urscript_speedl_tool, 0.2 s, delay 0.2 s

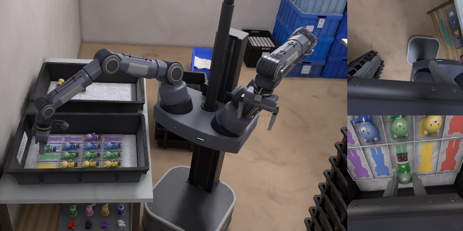R -459 1125 1229, -13 99 -1, 12 0 -99, 30. L 378 809 1118, 0 100 0, -87 0 50, 110. Base. Camera 1184, 6 59 81, 100 -9 0

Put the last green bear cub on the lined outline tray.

speedl(in_tool([0.007, -0.001, 0.081, 0.00, 0.00, 0.00]), a=5) # right
rq_move(203) # right
speedl(in_tool([0.000, 0.000, 0.000, 0.00, 0.00, 0.00]), a=5) # left
rq_move(0) # left
set_base([0.000, 0.000, 0.00])
